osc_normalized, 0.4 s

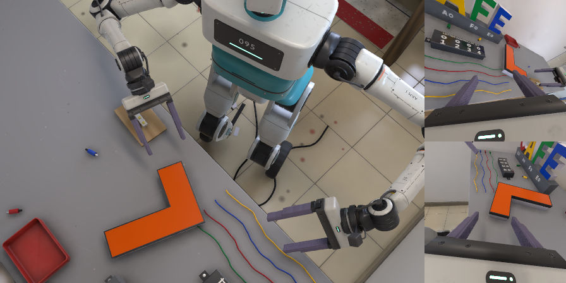R 432 -96 98, 41 65 -64, 85 -52 3, 96. L 501 312 137, 52 -70 -50, -31 -69 65, 102. Base. Camera 737 238 1222, -31 -18 -93, -51 86 0

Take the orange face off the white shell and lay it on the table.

[0.063, -0.021, -0.139, 0.036, 0.034, -0.150, -0.50, 0.155, -0.318, -0.007, 0.036, 0.028, -0.098, -0.59, 0.000, 0.000, 0.000]
